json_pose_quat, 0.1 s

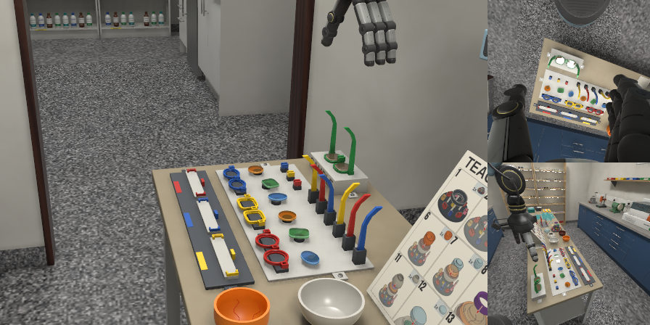R 627 -107 333, 0 0 -100, 0 100 0, 152, tips 0 -92 176, 30 90 178, 0 90 178, -30 90 178. Base. Camera 1512 898 630, -47 -78 -41, -86 51 3
{"arm": {"position": [0.627, -0.107, 0.333], "rotation": [0.002, 0.000, 1.000, 0.000], "gripper": 0.152, "thumb": [0.000, -0.092, 0.176], "index": [0.030, 0.090, 0.178], "middle": [0.000, 0.090, 0.178], "ring": [-0.030, 0.090, 0.178]}, "base": [0.000, 0.000, 0.000]}

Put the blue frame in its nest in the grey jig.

{"arm": {"position": [0.629, -0.107, 0.332], "rotation": [0.000, 0.000, 1.000, 0.000]}, "base": [0.044, 0.000, -0.001]}
